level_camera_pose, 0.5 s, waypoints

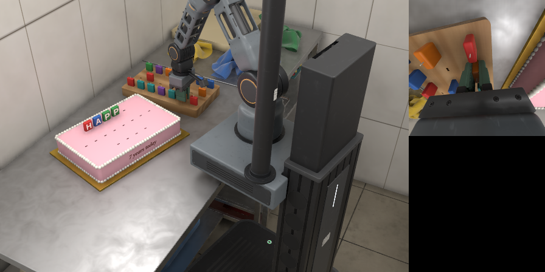R -83 1026 1575, -1 100 0, -48 0 -88, 12. Base. Camera 1082, 0 61 79, 100 0 0
R479757644499600500452500412012 B500500500

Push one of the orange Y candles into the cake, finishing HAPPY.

R479751644499600500452500412000
